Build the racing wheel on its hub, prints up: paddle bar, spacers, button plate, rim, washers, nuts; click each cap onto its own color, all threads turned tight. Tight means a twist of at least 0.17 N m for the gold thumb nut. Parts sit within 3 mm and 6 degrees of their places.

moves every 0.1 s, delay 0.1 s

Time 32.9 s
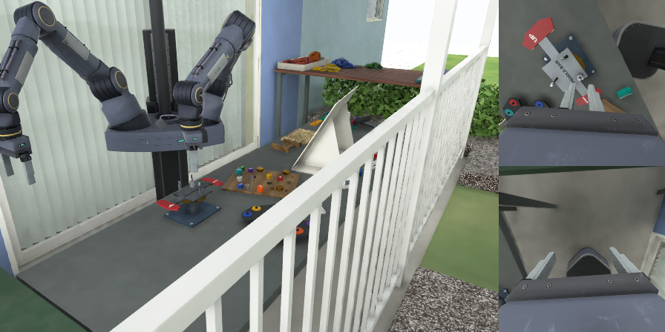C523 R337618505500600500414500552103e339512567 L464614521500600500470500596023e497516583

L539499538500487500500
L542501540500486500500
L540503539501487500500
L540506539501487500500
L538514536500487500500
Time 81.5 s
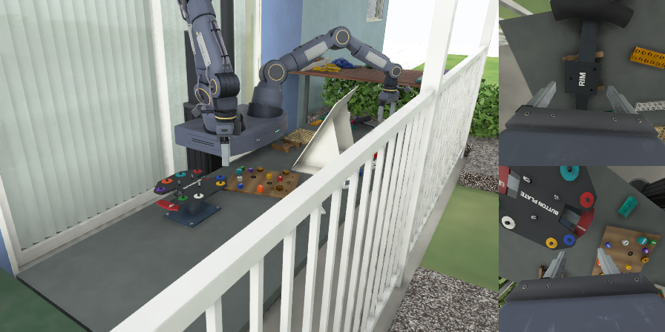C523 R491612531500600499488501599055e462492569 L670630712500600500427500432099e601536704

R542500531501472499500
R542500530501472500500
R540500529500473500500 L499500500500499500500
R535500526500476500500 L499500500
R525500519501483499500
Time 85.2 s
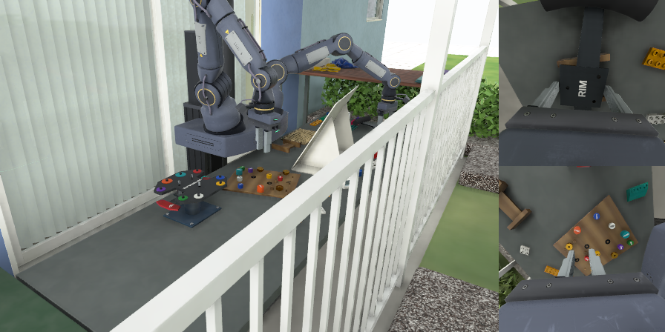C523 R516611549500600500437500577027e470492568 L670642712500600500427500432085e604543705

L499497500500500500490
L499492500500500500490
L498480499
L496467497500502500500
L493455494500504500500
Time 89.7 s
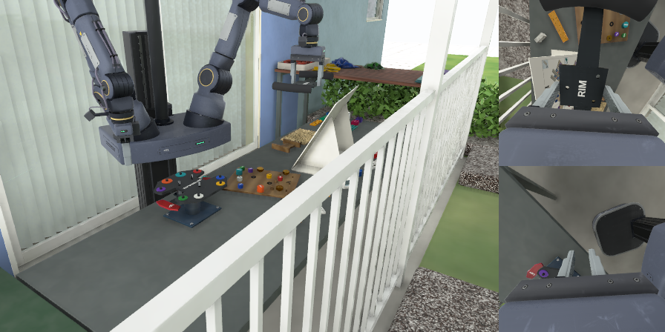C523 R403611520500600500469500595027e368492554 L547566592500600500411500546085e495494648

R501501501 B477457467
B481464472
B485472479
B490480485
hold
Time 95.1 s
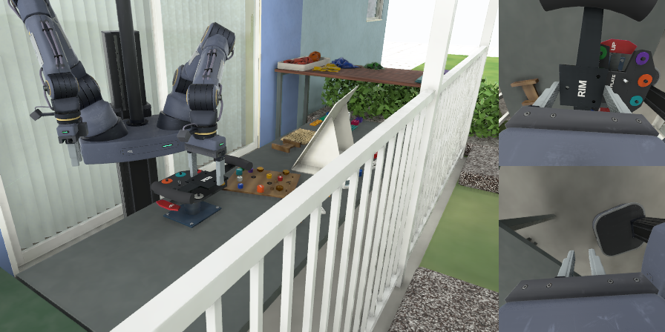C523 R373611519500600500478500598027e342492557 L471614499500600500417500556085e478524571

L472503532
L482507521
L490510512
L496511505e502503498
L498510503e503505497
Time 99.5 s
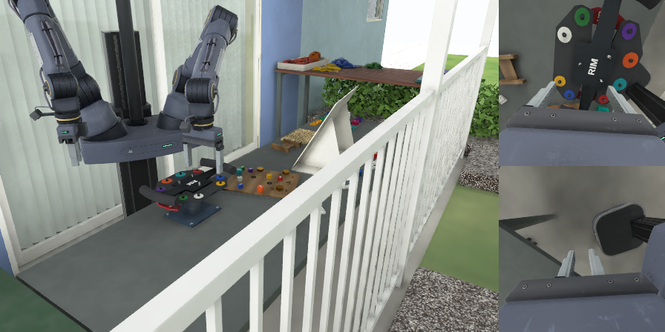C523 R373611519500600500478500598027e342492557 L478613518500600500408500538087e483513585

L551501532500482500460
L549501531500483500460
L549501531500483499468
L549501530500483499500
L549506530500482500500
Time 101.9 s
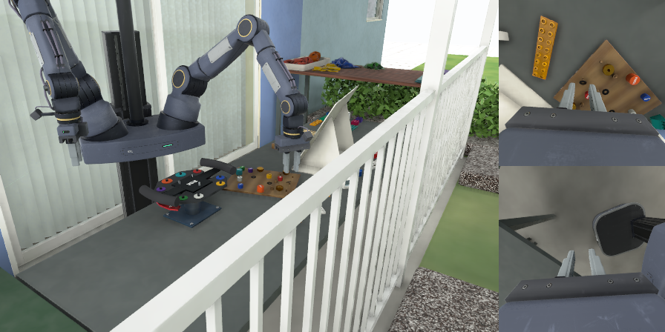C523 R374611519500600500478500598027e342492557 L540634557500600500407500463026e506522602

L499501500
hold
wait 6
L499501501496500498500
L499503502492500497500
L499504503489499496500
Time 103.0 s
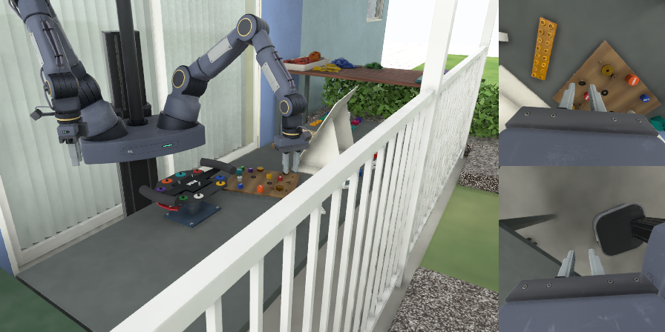C523 R374611519500600500478500598027e342492557 L539634557502600495407500463026e506521604

L499505502487499495500
L498505502485499494500
L498505503484499494500
L498505503483499493500
L498505502483500493500
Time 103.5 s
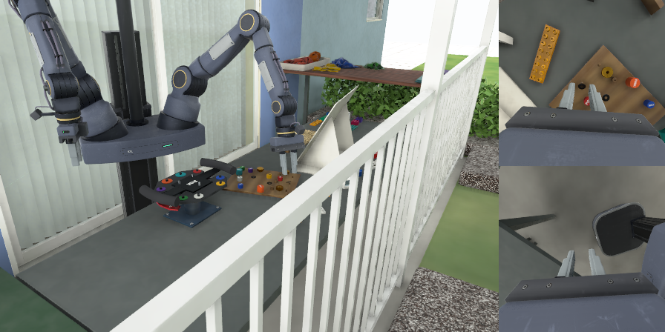C523 R374611519500600500478500598027e342492557 L539637558513595470408500462026e507518614

L498505502484500494500
L499505503485499495500
L499504502488499495500
L498504501490499496500
L498505500494500497500
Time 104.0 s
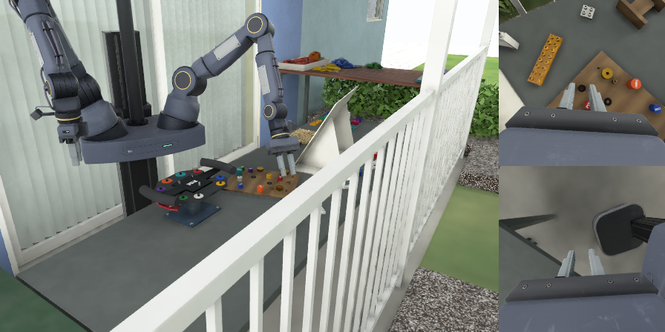C523 R374611519500600500478500598027e342492557 L539639559522583449408500461026e513523625

L499507500
L500508499
L500509498
L501508499
L500507499
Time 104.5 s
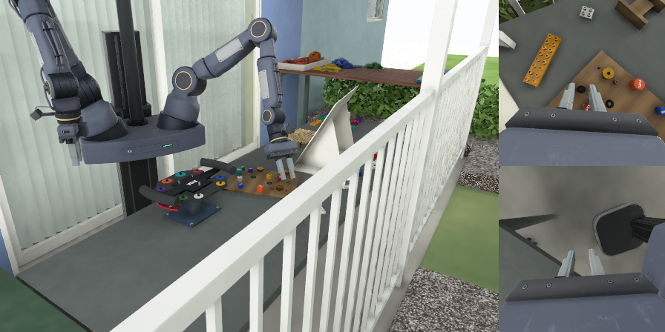C523 R374611519500600500478500598027e342492557 L539643558523582448408500461026e515526624

L500505500
hold
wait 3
L499502501
L499503501
L499504501
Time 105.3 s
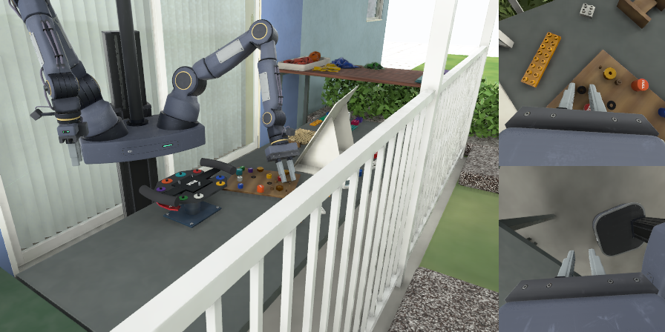C523 R374611519500600500478500598027e342492557 L539644558523582448408500461026e516528624

L499504500
L499504500
L499500500
hold
hold
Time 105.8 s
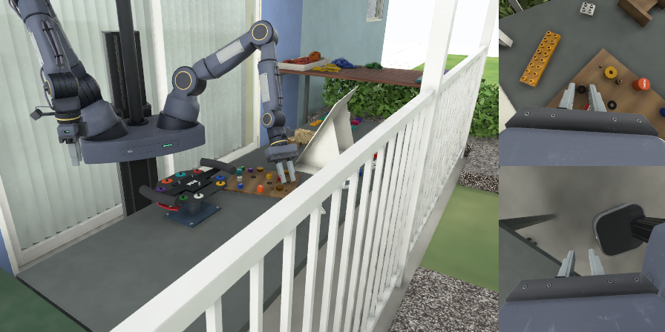C523 R374611519500600500478500598027e342492557 L539645558523582448408500461026e516528623

hold
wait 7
L500501501500500500474
hold
hold
hold
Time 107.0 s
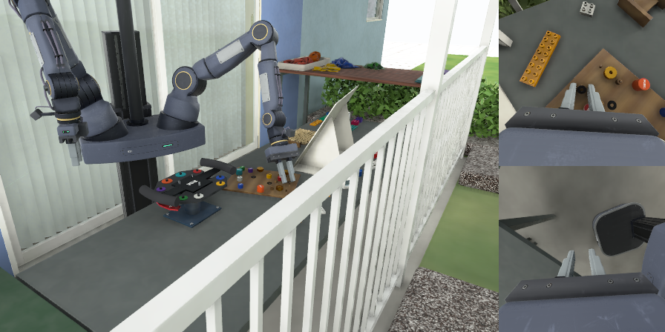C523 R374611519500600500478500598027e342492557 L539645558522582448408500461017e516528624

hold
hold
L499499500501500501500
L499497500505500502500
L499494500508500503500
L499492500511500504500
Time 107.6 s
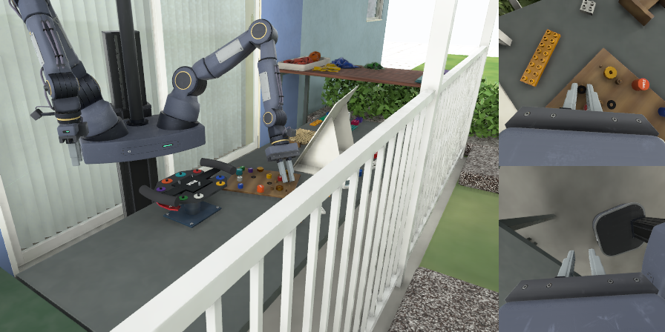C523 R374611519500600500478500598027e342492557 L539643558520587454408500461017e514525620

L499492501513500506500
L500490500515500506500
L500490501516500506500
L499489500517500506500
L499489501517500507500
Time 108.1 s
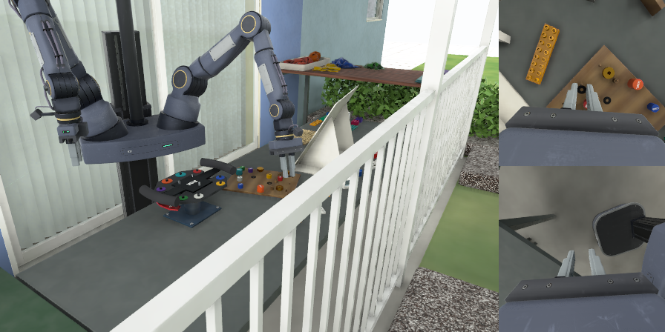C523 R374611519500600500478500598027e342492557 L539638558510597477408500461017e506519609

L499490501515500506500
L500491501514500506500
L499493501511500505500
L497493499508500503500
L494493498505500501500
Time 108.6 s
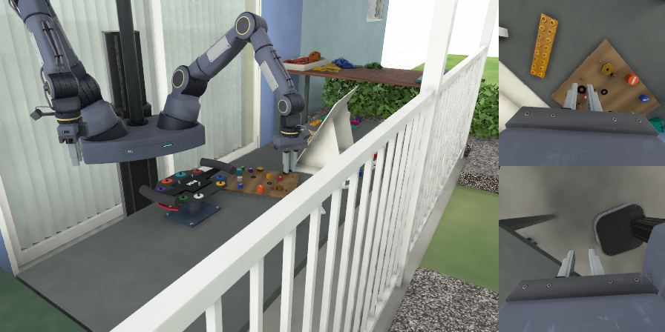C523 R374611519500600500478500598027e342492557 L538633557500600499408500461017e504520602

L486490493
L474486487500500500500
L463481481
L456480478
L453480476
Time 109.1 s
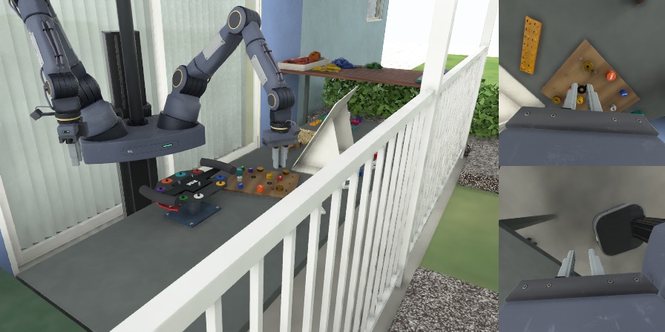C523 R374611519500600500478500598027e342492557 L525625550501600500408501461017e496513599

L452480475
L452480475
L452481476
L452483475
L451486475
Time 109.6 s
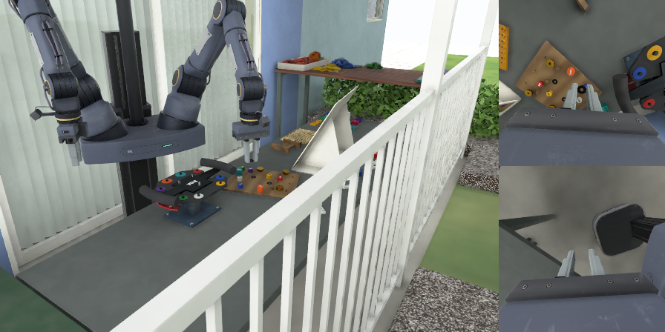C523 R373611519500600500478500598027e342492557 L498615535501600500408501461017e484507594

L450491474
L449496474
L449499473
L450499474
L451500475
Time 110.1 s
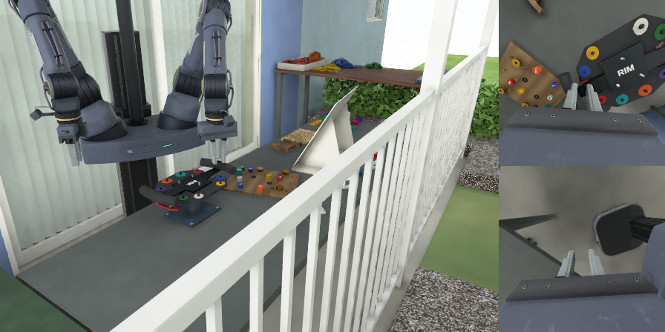C523 R373611519500600500478500598027e342492557 L473612521501600500408501461017e473507585

L458503479
L468507483
L483508491
L493507497
hold
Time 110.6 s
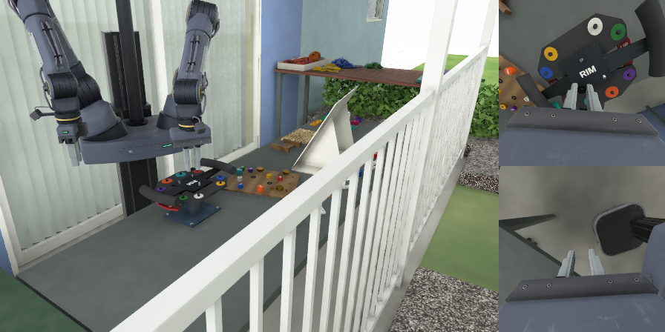C523 R373611519500600500478500598027e342492557 L461615515500600500408501461017e466510578

hold
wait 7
L501501501
hold
hold
hold
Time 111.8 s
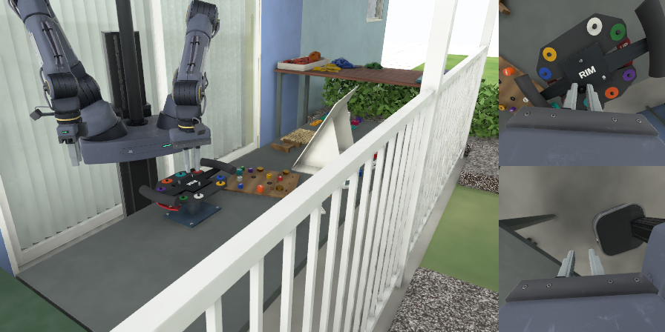C523 R373611519500600500478500598027e342492557 L462615515500600500408500461017e466510578

hold
L499503504
L498505506
L498507507
L498509506
L499510504
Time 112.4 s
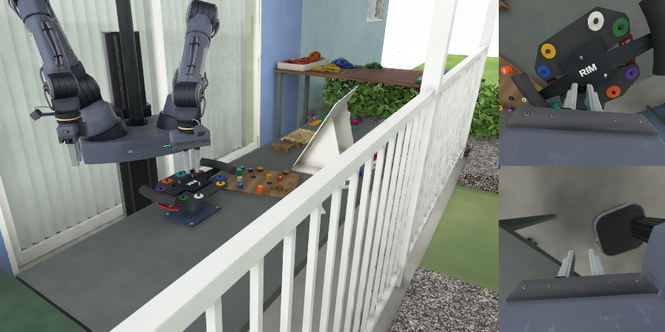C523 R373611519500600500478500598027e342492557 L461618517500600500408500461017e466510578

L499509503
L500507502500500501500
L500504501
hold
L500501501
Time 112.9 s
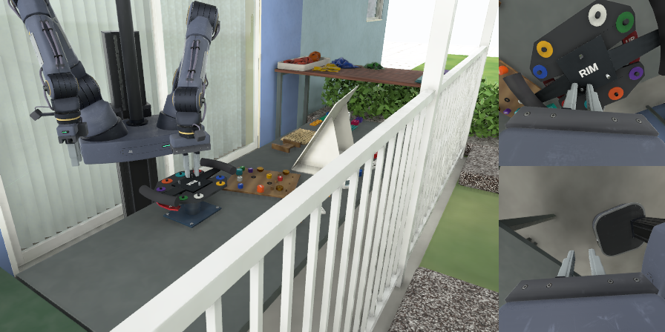C523 R373611519500600500478500598027e342492557 L461621517500600500408500461017e466511576

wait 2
L500502501
L500504501
L500505501
L501504501
L500503501
hold
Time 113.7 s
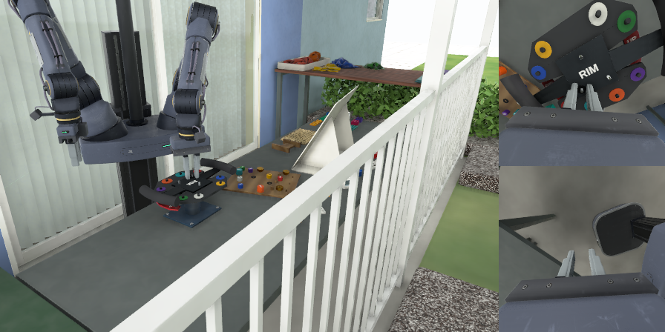C523 R373611519500600500478500598027e342492557 L461622517500600500408500461017e466512576

hold
L500502501500500500510
hold
hold
hold
L501499502
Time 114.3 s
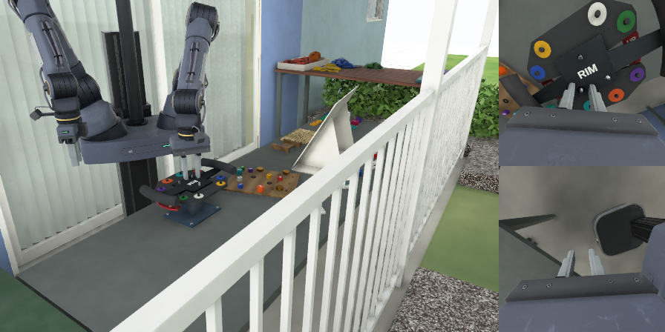C523 R373611519500600500478500598027e342492557 L460622517500600500408500461027e466512576

L501493502
L504486503500499500500
L510479507500497500500
L520480514500493500500
L532487522500488500500
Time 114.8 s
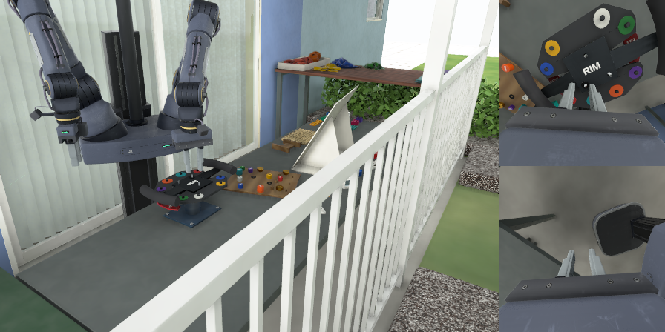C523 R373611519500600500478500598027e342492557 L466614521500600500411500455027e468508581

L541495528500485500500
L546499531500483500500
L546501532500483500500
L545502531500483500500
L546505531500483499500
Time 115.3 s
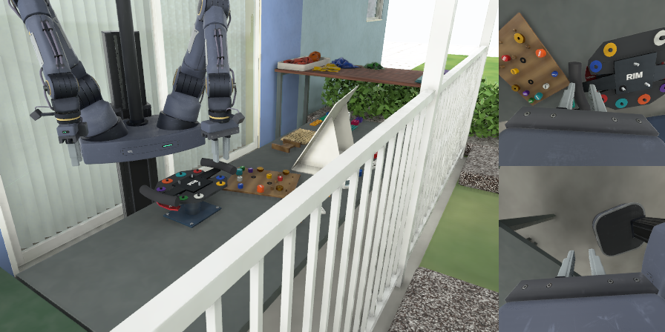C523 R373611519500600500478500598027e342492557 L489613536500600500428500431027e476504593

L544511530500483499500
L542518529500484500500
L542524528500484500500
L539527527500485500500
L538528526500485500500
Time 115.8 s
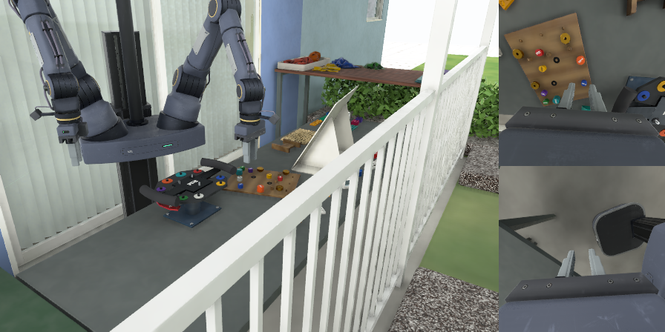C523 R374611519500600500478500598027e342492557 L508622549500600500448500415027e484506596

L536528525500486500500
L530526520500489499500
L520521514500493499500
L511515508
L504509504
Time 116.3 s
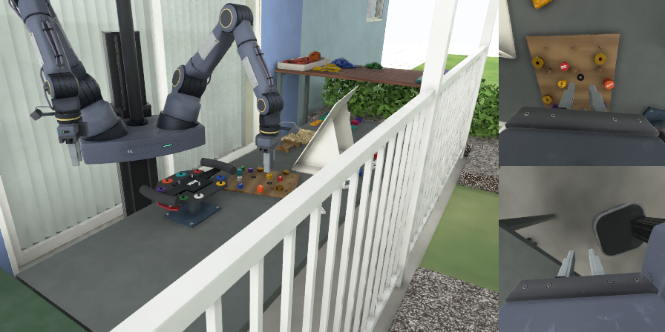C523 R374611519500600500478500598027e342492557 L522634558500600500463500407027e493513595

hold
L499501500500500500500
L499500500
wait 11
L499507501500497500500
L498515500500494500500
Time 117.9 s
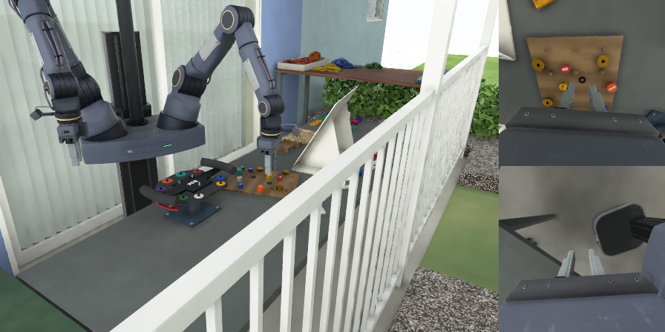C523 R374611519500600500478500598027e342492557 L522635558500600500463500407027e493514594

L499524500500494500500
L500526501500496500500
L500522501
L499513501
L499505500
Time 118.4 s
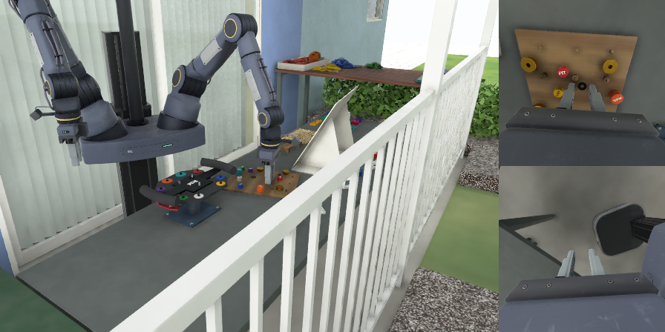C523 R374611519500600500478500598027e342492557 L522646558500600500470500405027e496521589

L499502501
hold
hold
L499501501500500500473
hold
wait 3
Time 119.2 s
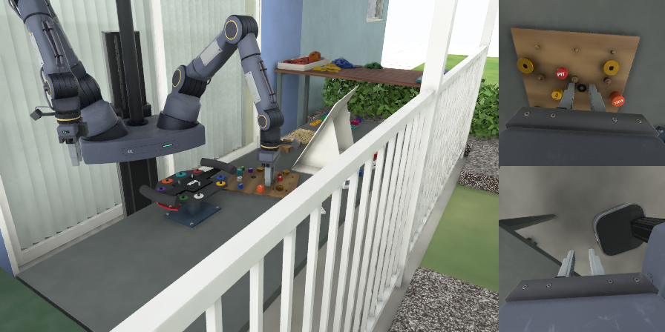C523 R374611519500600500478500598027e342492557 L521646558500600500470500405018e496521589

hold
L500498501
L500492501
L499481499
L497469497
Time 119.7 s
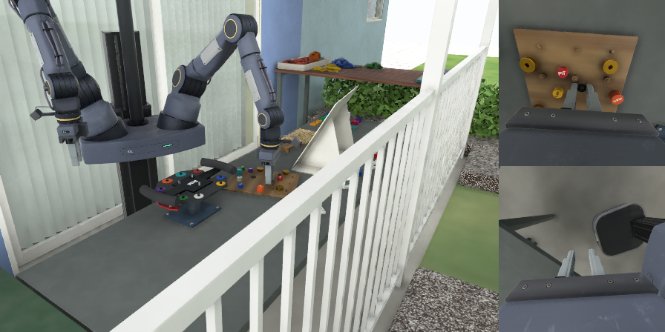C523 R374611519500600500478500598027e342492557 L521641558500600500470500405017e495518590

L491462491
L481462482
L473466474500501500500
L468468468500502500500
L466471466e479489497
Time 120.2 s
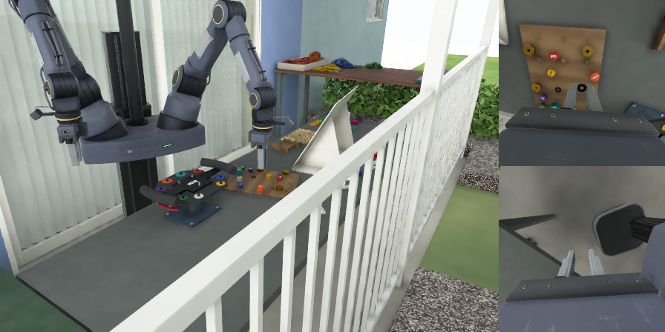C523 R373611519500600500478500598027e342492557 L512624548500600500469500405017e484508593

L464471463500501500500
L464476463500501500500
L461483461500502500500
L460491461500502500500
L460496460499502500500
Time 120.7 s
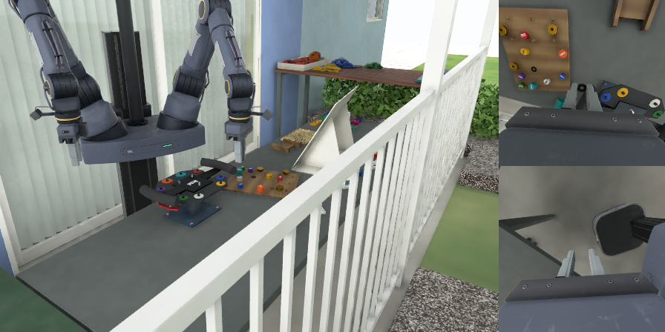C523 R373611519500600500478500598027e342492557 L493613528500600501467501406017e473507586

L459498458499502500500
L459499459
L462501462500501501500
L467504467
L476507475499501500500
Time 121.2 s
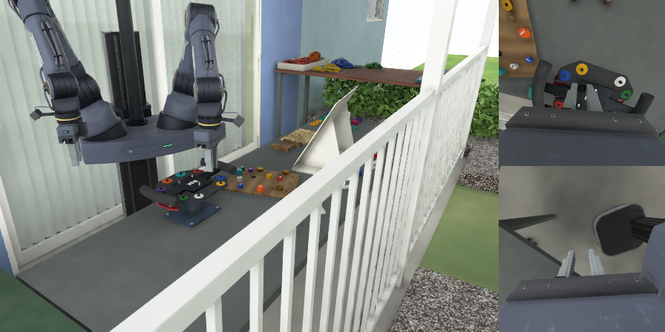C523 R373611519500600500478500598027e342492557 L473613507500600501464501407017e463514573

L487508487499501500500
L495506496
L499503500
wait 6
L501501502
hold
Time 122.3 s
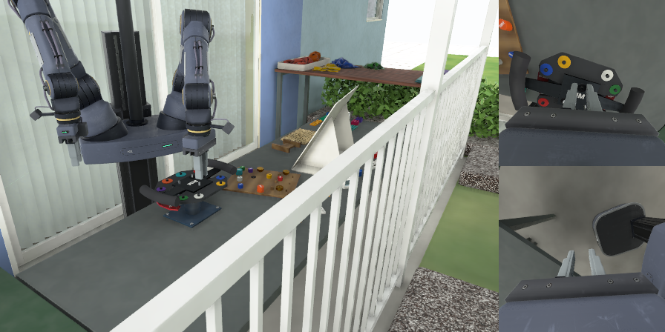C523 R373611519500600500478500598027e342492557 L470615504500600500464500407017e461516570

hold
L500500501
hold
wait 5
L498503502
L496505503
